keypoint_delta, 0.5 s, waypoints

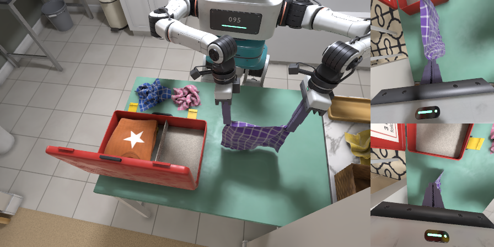R 79 693 414, 8 96 -28, 18 26 95, 2. L 283 691 374, -22 95 -21, 18 26 95, 2. Base. Camera 932, -8 86 50, 100 9 0

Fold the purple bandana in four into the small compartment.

R498498502501499496503501504 L505499501498499495500501504 B500500500
